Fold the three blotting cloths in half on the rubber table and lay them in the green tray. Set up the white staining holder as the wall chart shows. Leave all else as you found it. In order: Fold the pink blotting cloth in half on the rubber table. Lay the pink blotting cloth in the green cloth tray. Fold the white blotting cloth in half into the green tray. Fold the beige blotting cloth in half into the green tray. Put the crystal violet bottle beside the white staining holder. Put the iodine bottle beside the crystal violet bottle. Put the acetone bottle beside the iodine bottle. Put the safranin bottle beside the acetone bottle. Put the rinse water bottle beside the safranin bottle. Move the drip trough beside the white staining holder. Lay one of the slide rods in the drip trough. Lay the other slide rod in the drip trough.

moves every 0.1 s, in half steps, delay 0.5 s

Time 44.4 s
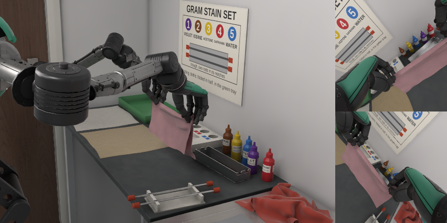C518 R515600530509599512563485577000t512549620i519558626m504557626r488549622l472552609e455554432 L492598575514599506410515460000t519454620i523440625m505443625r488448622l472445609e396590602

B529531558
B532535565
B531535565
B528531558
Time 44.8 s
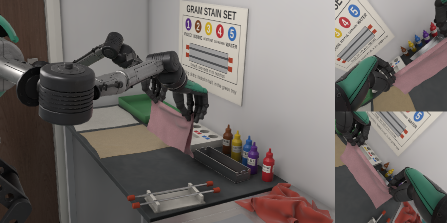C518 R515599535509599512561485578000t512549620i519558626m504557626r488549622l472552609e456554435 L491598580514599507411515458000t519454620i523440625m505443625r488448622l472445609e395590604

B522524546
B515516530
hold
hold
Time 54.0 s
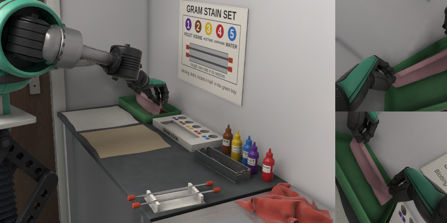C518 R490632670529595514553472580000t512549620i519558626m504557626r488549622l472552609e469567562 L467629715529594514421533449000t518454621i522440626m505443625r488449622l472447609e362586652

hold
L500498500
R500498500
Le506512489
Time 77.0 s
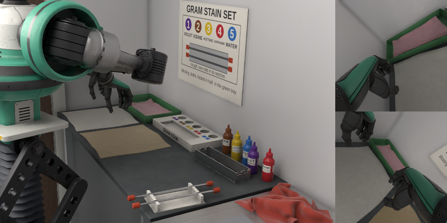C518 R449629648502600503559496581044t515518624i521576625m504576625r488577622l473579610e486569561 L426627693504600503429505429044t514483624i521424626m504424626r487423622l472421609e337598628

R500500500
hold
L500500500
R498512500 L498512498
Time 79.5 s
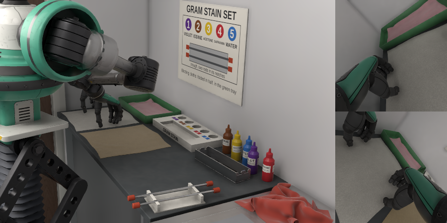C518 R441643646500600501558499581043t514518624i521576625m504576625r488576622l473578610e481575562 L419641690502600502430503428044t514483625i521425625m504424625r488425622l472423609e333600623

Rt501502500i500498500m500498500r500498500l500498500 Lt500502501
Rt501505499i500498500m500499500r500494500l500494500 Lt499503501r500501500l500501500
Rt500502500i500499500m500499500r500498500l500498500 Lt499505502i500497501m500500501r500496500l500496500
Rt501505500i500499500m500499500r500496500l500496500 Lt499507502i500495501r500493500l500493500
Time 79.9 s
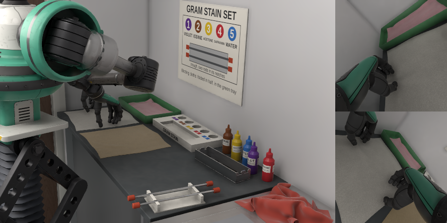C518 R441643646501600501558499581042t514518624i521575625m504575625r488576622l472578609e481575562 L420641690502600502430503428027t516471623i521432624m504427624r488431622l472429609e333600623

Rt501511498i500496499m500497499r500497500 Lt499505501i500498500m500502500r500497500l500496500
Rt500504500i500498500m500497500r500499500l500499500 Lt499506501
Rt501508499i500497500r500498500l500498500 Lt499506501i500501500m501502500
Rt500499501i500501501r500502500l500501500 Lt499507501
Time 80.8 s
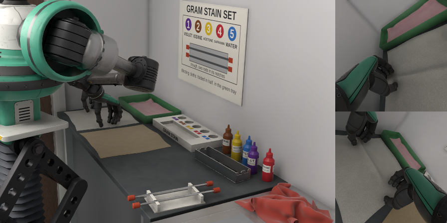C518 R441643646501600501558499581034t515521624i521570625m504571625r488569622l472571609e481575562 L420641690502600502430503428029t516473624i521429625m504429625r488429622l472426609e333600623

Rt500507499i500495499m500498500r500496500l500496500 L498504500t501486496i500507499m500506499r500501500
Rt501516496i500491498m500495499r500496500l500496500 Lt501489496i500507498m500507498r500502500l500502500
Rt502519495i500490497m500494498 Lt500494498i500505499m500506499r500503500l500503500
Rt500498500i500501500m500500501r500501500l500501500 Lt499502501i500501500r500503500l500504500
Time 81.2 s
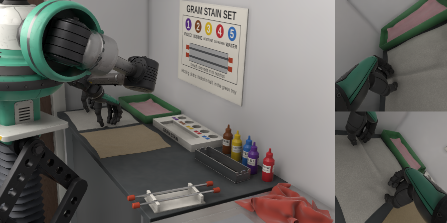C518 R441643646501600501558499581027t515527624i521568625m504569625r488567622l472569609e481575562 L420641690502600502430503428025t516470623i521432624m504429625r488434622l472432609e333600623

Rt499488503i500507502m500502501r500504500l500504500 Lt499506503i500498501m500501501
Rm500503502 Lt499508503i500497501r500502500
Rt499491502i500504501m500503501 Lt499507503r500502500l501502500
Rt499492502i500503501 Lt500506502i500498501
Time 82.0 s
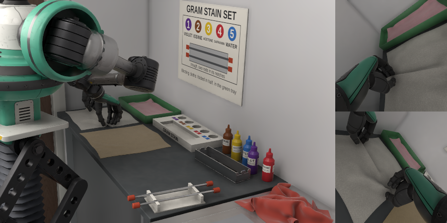C518 R441643646501600502558498581019t515531623i521565625m504566625r488567622l472569609e481575562 L420641690502600502430503428010t515462622i521438624m504435624r488439622l472437609e333600623

Rt500492501i500499499 Lt500503501r500501500
Rt499491502
Rt499491501i500499500 Li500499500m500501500l500501500
Rt499491501
Rt500498500i500498500m500497500r500498500l501498500
Rt500505499m500499500r500495500l500495500 Lt500504501r500499500l500499500
Rt501512497i500495498m500498499 Lt500505501r500497500l500496500
Rt502518495i500492498m500497499l500497500 Lr500495500l500495500
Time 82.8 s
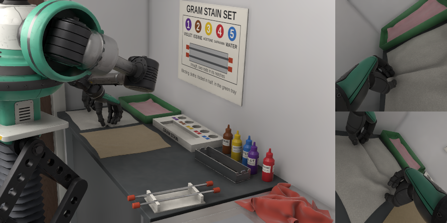C518 R442643647501600502558498581023t515529624i521566625m504567625r488567622l472569609e481575562 L420641690502600502430503428014t515465623i521437625m504436625r488440622l473438609e333600623

R502504500t502515495i500494498 Lt500506501
Rt501507498r500499500l500499500
Rt500499501i500499500r500498500l500498500 Lt500506502i500500501
Rt500501500i500498500m500498500 Lt500502501i500502500m500503500r500503500l500502500
Rt500504499i500497500r500498500 Lt500498500i500501500m500501500r500505500l500505500
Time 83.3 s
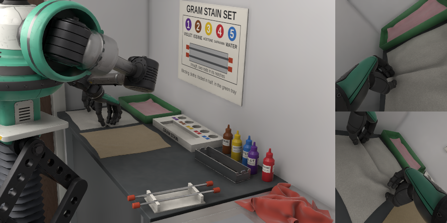C518 R441643646501600501558499581014t515534623i521562624m504565624r488562622l472564609e481575562 L420641690502600502430503428015t515466623i521436625m504436625r488438622l473436609e333600623

Rt500504499m500498500r500498500l500499500 Lt501489497i500506498m500504499r500506500l500505500
Rt500502500m500498500l500498500 Lt501484494i500508497m500505498l500504500
Rt500506498i499495498m500497499r500498500 Lt502482493i500509497m500507498
Rt500507497i499494498 Lt502486494i500507498m500506498
Rt501513495i499491497m500496499l500499500 Lt502482491i499510496m500506498
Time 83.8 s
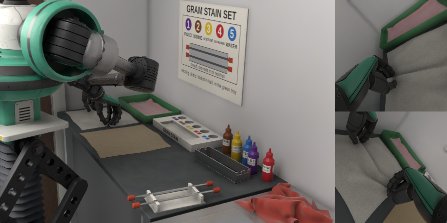C518 R442643646501600501558498581001t517544620i521558624m504562624r488560622l472562609e481575562 L420641690502600502430503428014t515466624i521437625m504437625r488437622l473435609e333600623

R500502500t502519490i500487495m500495498 Lt503479489i499513495m501507497r500501500l500501500
Rt503521489i500485494m500494498r500499500l500499500 Lt503479489m501507498r500502500l500502500
Rt503522488i499484494r500498500l500498500 Lt503478489i499514495
Rm501494498 Li499515495m500507498r500502500l500502500
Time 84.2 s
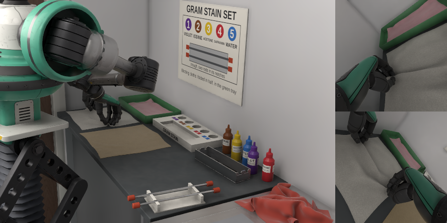C518 R441643646501600501558498581000t516545621i521558624m504560624r488558622l472560609e481575562 L420641690502600502430503428000t516456621i521442623m504440624r488442622l473440609e333600623

Rm501494498 Lt503478488
Ri499485494m501494498r500499500l501499500 Lt503477488i500516494m500508497r500502500l500502500
Rr500499500 Li500517494
Rt503518491m500493498l500499500 Lt504476487
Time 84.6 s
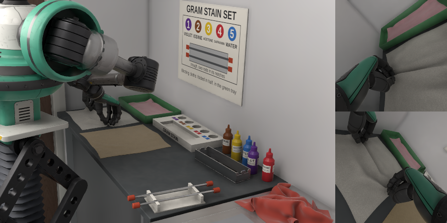C518 R441643646501600501558498581000t517547620i522558624m504558623r488557622l472559609e481575562 L419641690502600502430503428000t516455621i521442624m505442624r488443622l473441609e333600623

Rt503519490i500484493r500499500l500499500 Lr500501500l500501500
Rm500493497r500499500l500499500 Lt503475487m500508497r500501500l500501500
Ri501483493r500498500l500499500
Rl500499500 Li499517493r500501500l500501500
Rt504519489m501492497 Lt503474486i499518493m501508497r500501500l500501500
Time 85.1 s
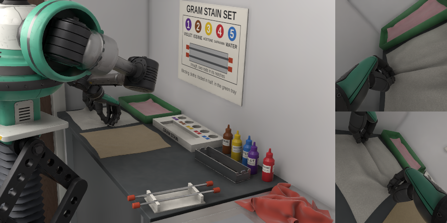C518 R441643646501600502558498581000t516550619i519557624m505557624r488555622l473557609e481575562 L420641690502600502430503428000t516455621i520442625m504444624r488446622l472444609e333600623

Rt503520489l500499500 Ll500501500
Lr500501500
Li501519492l500501500
Ri496484493r500499500l500499500 Lr500501500
hold
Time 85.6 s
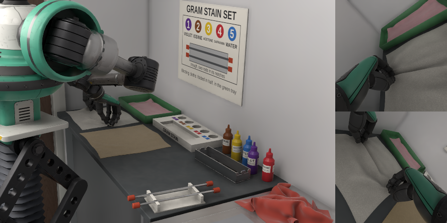C518 R441643646501600502558498581000t516550619i523555624m504557624r488553622l472555609e481575561 L420641690502600502430503428000t515455622i520442625m503445624r488447622l472445609e333600623

hold
Rt505521488i500482492m500491496
hold
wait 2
R504492499500502500500 L500494498498504500500
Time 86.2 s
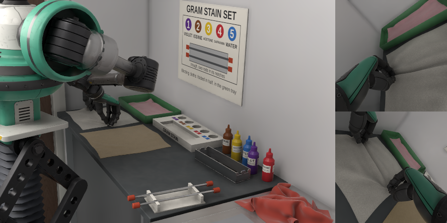C518 R441643646501600502558498581000t514550620i519556625m505556625r488552622l472554609e481575562 L419641690502600502430503428000t516455622i521442625m504445624r488448622l472446609e333600623

R504482499500504500500 L502482500498508500500
R504474501500506498500e502498502 L502474502500508498500t503475486m501508496
R502470502502506498500 L502470502500508498500t503475486
R500466500 L500466500
R500460500502500498500 L500458502502502498500
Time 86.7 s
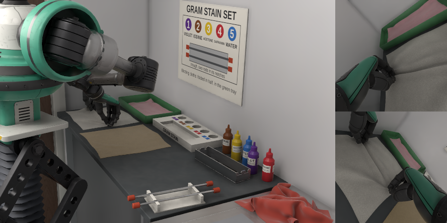C518 R441643646501600502558498581000t513550620i517556625m504556625r488552622l472554609e481575562 L419641690502600502430503428000t517455622i521442625m504446624r488448622l472446609e333600623

R502460500 L502460500
R500460500502500498500 L502460500502500498500i498520492
R500460500502500498500 L502460502
R500460500502500498500t503490505i504499501m500500502r500497500l500497500 L500460502502500498500
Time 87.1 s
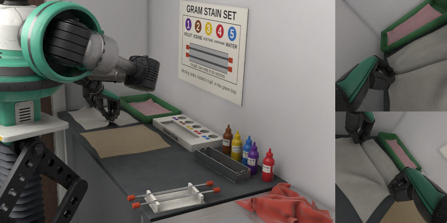C518 R442637646502600502561497579000t512551620i517557625m504556625r488552622l472554609e482574562 L420635690503600501426503433000t517453621i522441625m505446624r488448622l472446609e332598625

R502462500502500498500t503492505i504496501m500497501r500499500l500498500 L500460500501500496500r500501500l500501500
R500464500502500498500t502493504i503495500m500496500l501500500 L500464500
R500464500502500498500t501500500i501494498m500497499 L500466500500500498500
R500466500t501508497i500493497m500497498l500501500 L500464500502500498500
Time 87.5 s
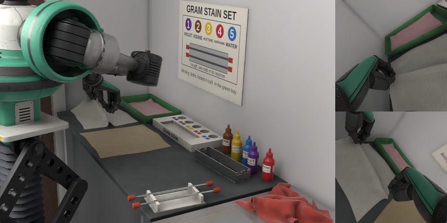C518 R442628646504600504561495579000t512551620i517557625m504554624r488552622l472554609e483570563 L420627690504600503426505433000t517452621i522441626m505446624r488448622l472446609e331597627

R500474500500500498500t501503499i500496498m500499499 L502472500
R500488500i499497499
hold
hold
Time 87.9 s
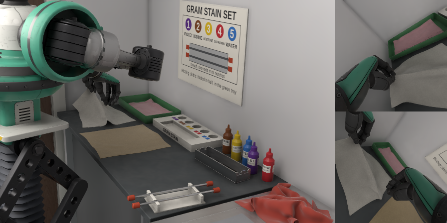C518 R442622647505600505561493579000t515544624i521555626m504552625r488550622l473552609e484567563 L420620691506600503426507433000t517452621i522442626m505446624r488449622l472447609e331596628

L500498500
hold
hold
R498506502500504502500t501499500i500498499m500501500r500503500l500502500
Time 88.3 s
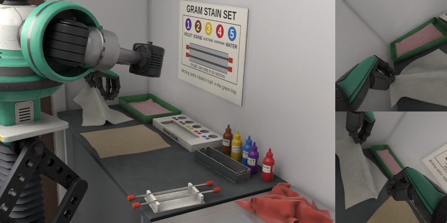C518 R442617647506600505561492579000t515544624i521554626m504552625r488551622l472553609e485565564 L421615691507600504426508433000t517452621i522442626m505446624r488449622l472447609e331594629

R499510506498508502500t500495500i500501499m500503500r500505500l500505500
R497512507498510502500t500490501i500506500m500508501r500507499l500506500
R497512507498510502500t500494501i500502500m500504501r500504500
R497514507498510502500t500491500i500506500m500507500r500508500l500507500
R499514508498510502500t500496500i500503500m500503500r500504500l500505500
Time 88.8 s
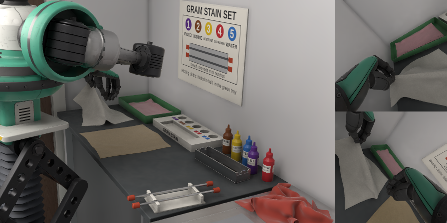C518 R443618647506600505561493579000t515544624i521554626m504552625r488551622l472553609e485565564 L421615691507600504426508433000t517452621i522442626m505446624r488449622l472447609e331594629

R499512506498510502500t500492500i500508500m500507500r500508500l500507500
R499512506498510502500t500497500i500503500m500503500r500503500l500503500
R499512506500510502500t500493500i500507500m500507500r500507500l500507500
R499512506500508502500t501498500i500502500m500503500r500502500l500503500
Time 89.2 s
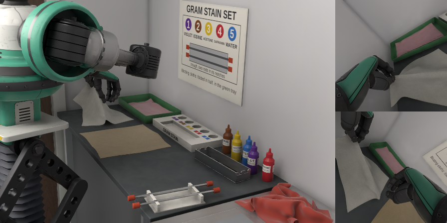C518 R442620648504600503567495574006t515536624i521558625m504558626r488557621l472559609e482566565 L421615691507600504426508433000t517452621i522442626m505446624r488449622l472447609e331594629

R497512507498508502500t501493500i500507500m500507500r500507500l500507500
R497512508498510502500t500497500i500502500m500502500r500503500l500503500 L500500500
R499512508498510502500t500493500i500507500m500506500r500507500l500507500 L500504500
R499516506498508502500t500497500i500503500m500502500r500502500l500503500 L500506498
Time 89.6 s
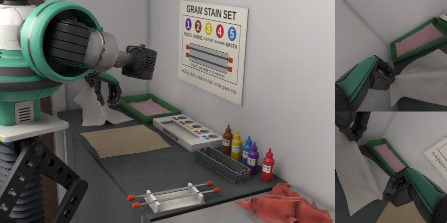C518 R442623650503600502572497569019t514530624i521564625m504564625r488565621l472566609e479567567 L421615691507600504426508433000t517452621i522442626m505446624r488449622l472447609e331594629

R499522506t500494500i500506500m500506500r500506500l500506500 L500506498
R499526506t500497500i500502500m500503500r500502500l500502500 L502506498
R499528506t500494500i500506500m500506500r500506500l500505500 L502506500
R499528504i500504500 L500506500
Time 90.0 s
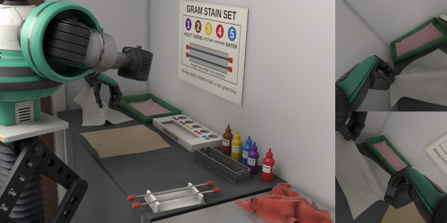C518 R441626651501600500577499564032t515523624i521571625m504571625r488572621l472574610e475569569 L421616691507600504426508433000t517452621i522442626m505446624r488449622l472447609e331594629

R498526502 L500506500
R500524500 L500506498
R500522500 L500506498
R500522500 L500506498
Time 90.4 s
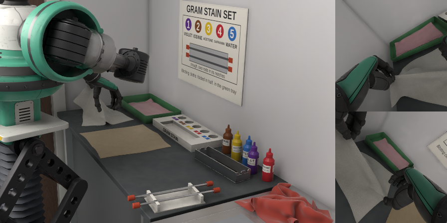C518 R441631652501600500578500562042t515518624i521575625m504576625r488576622l472578610e473570569 L421617690507600504426508433000t517452621i522442626m505446624r488449622l472447609e331595629

R500522500 L500506498
R500522500 L500506500
R500520500 L500506500
R500518500 L500506498
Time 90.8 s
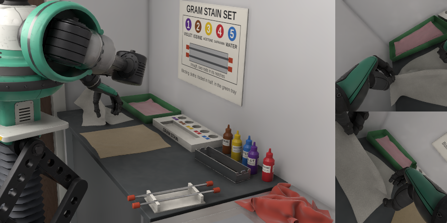C518 R441637653501600500578500562049t515515624i521579625m503579625r487580621l472581610e471572569 L421618690507600504426508433000t517452621i522442626m505446624r488449622l472447609e331595628

R500512500e495512497 L502506498
R500506500 L502506498
R502504500 L500506500
R502506500 L500504500
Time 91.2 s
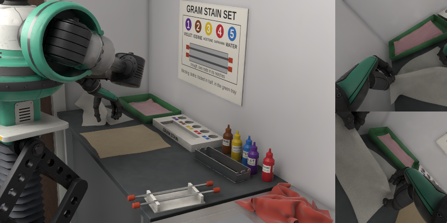C518 R441641653501600500578500562049t515515624i521579625m503579625r487580621l472581610e470574569 L421620690507600504426508433000t517452621i522442626m505446624r488449622l472447609e331596628

R500506498500502500500 L500502500
Rm501501500
hold
hold
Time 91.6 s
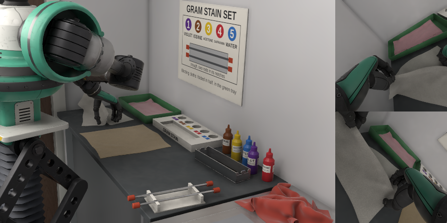C518 R441643653501600500578500562050t515514624i521579625m504579625r487580621l472581610e469576569 L421621690507600504426508433000t517452621i522442626m505446624r488449622l472447609e331596627

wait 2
Rt501499501
Rt501500501l500501500
Rt501503500i500498500m500499500r500495500l500495500
Rt501510499i500495500m500497500r500494500
Rt501517497i500491499m500495499
Rt502518497i500492499m500495499r500497500l501497500
Rt502522495i500491498m500493499r500497500l501497500
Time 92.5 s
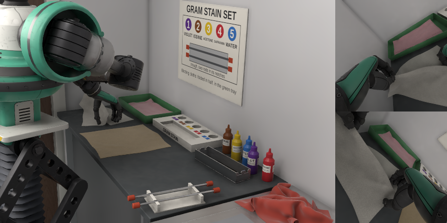C518 R441643653500600500579500562049t515515625i521579625m504579625r487580621l472582610e469576569 L421622690507600504426508433000t517452621i522442626m505446624r488449622l472447609e331596627

R504504501t501513497i500494499m500494499r500495500l500495500
Rt500502500i500496500m500495500r500495500l500495500
Rt499495503i500500501r500495500l500495500
Rt499494503i500501501
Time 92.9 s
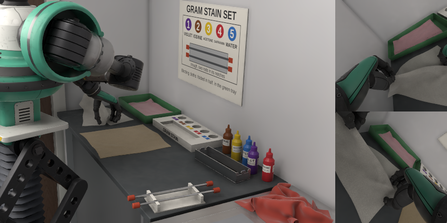C518 R440643653500600500579500562033t515525623i521571625m504576625r488574622l472576610e469576569 L421622690507600504426508433000t517452621i522442626m505446624r488449622l472447609e331596627

Rt499493502i500502501m500498501r500499500l500500499
Rt499490502i500504501m500500501r500504500l500504500
Rt499488502i500505501m500501501r500505500l500506500
Rt500489501i500505500r500505500
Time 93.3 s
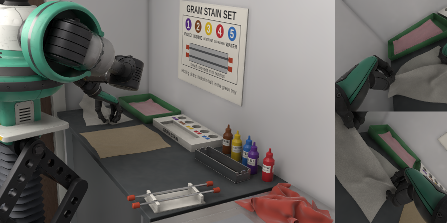C518 R441643653501600500579499562019t516535622i521566624m504572624r488568622l472570610e469576569 L421622690507600504426508433000t517452621i522442626m505446624r488449622l472447609e331596627

Rt500489501i500504500m499501500r500502500
Rt500490501i500503500
Rt500491501i500501500m499502500
Rt500496501i500498500m500499500r500498500l500497500
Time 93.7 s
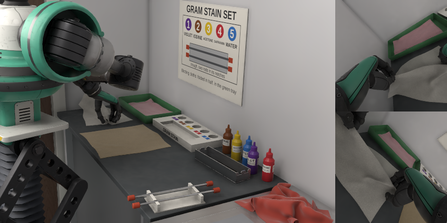C518 R441643653501600500579499562024t515531623i521568625m504571625r488569622l472571609e469576569 L421622690507600504426508433000t517452621i522442626m505446624r488449622l472447609e331596627

Rt500501500r500495500l500495500
Rt501510498i500495499m501497499l500495500
Rt502518496i500491498m500495499
Rt502524493i500488497m500493498r500498500
Rt502522492i499488497m500492498r500498500l500498500
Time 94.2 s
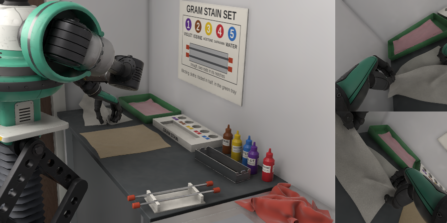C518 R441643653501600500579499562032t515525623i521572625m504572625r488572622l473574609e469576569 L421622690507600504426508433000t517452621i522442626m505446624r488449622l472447609e331596627

Rt501512496m500492499r500496500l500496500
Rt500506498i500494499r500496500l500495500
Rt500504499m500496500r500496500l500496500
Rt501508497i500491498m500496499r500496500l500496500
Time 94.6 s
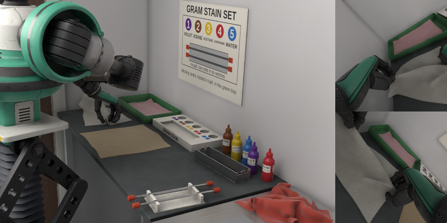C518 R441643653501600500579499562015t516537621i521565624m504569624r488567622l472569609e469576569 L421622690507600504426508433000t517452621i522442626m505446624r488449622l472447609e331596627

Rt501507498r500496500l500497500
Rt501512495i499488497m500495499l500497500
Rr500498500
Rt502517492i500485495m501494499r500498500l500498500
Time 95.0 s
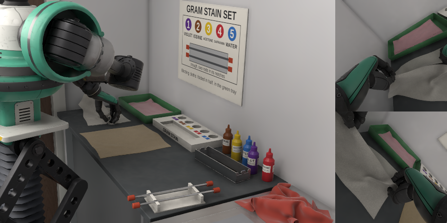C518 R441643653501600500579499562000t517547619i521561623m504561623r488563622l472564609e469576569 L421622690507600504426508433000t517452621i522442626m505446624r488449622l472447609e331596627

Rt502518491i500484494m501494498r500498500l500498500
Rt502519490i499483494m501493498r500498500l500498500
Rt502520490r500498500l500498500
Ri499482493r500498500
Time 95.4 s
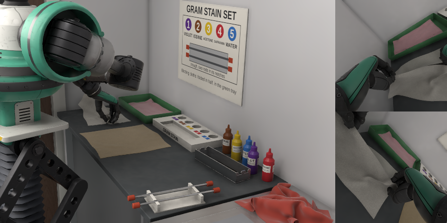C518 R441643653501600500579499562000t517547619i520560624m504558623r488559622l472561609e469576569 L421622690507600504426508433000t517452621i522442626m505446624r488449622l472447609e331596627

Rm500493497r500498500l500498500
Rt502521489i500481493
Rm500492497r500499500
Rr500499500l501499500
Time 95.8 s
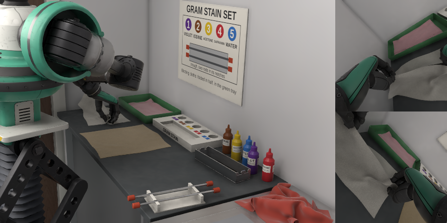C518 R441643653501600500579499562000t517547620i520560625m505557624r488556622l472558609e469576569 L421622690507600504426508433000t517452621i522442626m505446624r488449622l472447609e331596627

Rt501522488i498480492r500499500
Rm500494497r500499500l500498500
Rt501522488r500499500
hold
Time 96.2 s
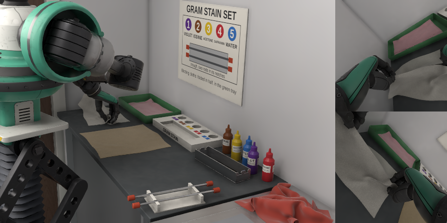C518 R441643653501600500579499562000t518547620i522560625m504554624r488554622l472556609e469576569 L421621690507600504426508433000t517452621i522442626m505446624r488449622l472447609e331596627

Rm501495498r500499500
hold
R498502502500498502500
R500494498500494500500t501523488
R501482496500490498500 L500496502
R503474493502490498500i496479492 L502494500
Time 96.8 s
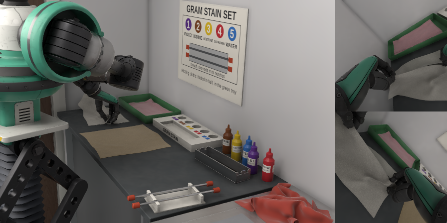C518 R441643653501600500579499562000t518547620i523560625m504552623r488552622l472554609e469576569 L421622690507600504426508433000t517452621i522442626m505446624r488449622l472447609e331596627

R501472492502490498500m500495498r500499500l500499500 L502492498
R503472492502490498500i497478491
R501474492502490498500t502523487i498477491 L500494500
R503474493502490498500m501495497r500499500
R503474493500490498500 L500494502
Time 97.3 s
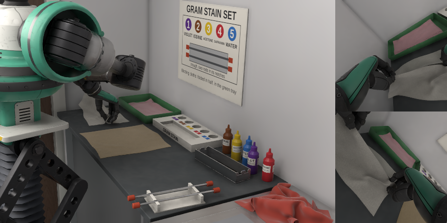C518 R441642652501600500576499564000t519548621i524561626m504552623r488552622l472554609e471575568 L421622690507600504426508433000t517452621i522442626m505446624r488449622l472447609e331596627

R503470495500492498500 L500488500
R501468496502494498500 L500482500
R499468494502494498500 L498480500500502498500
R501470494502494498500 L498482502
